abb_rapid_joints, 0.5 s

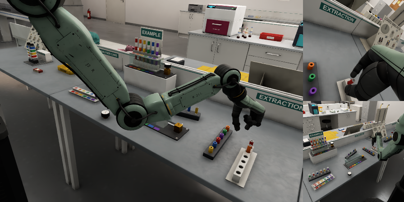R joints 29 27 88 -2 -76 3, 681 -316 125, 4 -2 -100, 85 -53 4, 11, tips 20 35 149, 21 78 151, 8 52 88, -13 48 79. Torso joints 685. Base. Camera -93 -591 587, 61 65 -45, 74 -66 5
MoveAbsJ [28.8,27.4,88.1,-2.0,-76.1,3.1], vmax, fine, tool0;
g_MoveTo 10.7;
Set_thumb [20.0,35.1,148.8];
Set_index [20.8,77.7,150.7];
Set_middle [7.7,52.3,88.4];
Set_ring [-13.3,48.1,78.8];
Set_torso [684.6];
Set_base [0.0,0.0,0.0];

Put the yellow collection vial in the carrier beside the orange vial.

MoveAbsJ [16.8,26.8,91.8,-8.7,-81.1,12.3], vmax, fine, tool0;
g_MoveTo 10.8;
Set_thumb [20.5,35.5,148.8];
Set_index [20.8,77.7,149.7];
Set_middle [8.2,52.0,89.8];
Set_ring [-13.3,48.1,79.6];
Set_base [0.3,0.0,0.0];
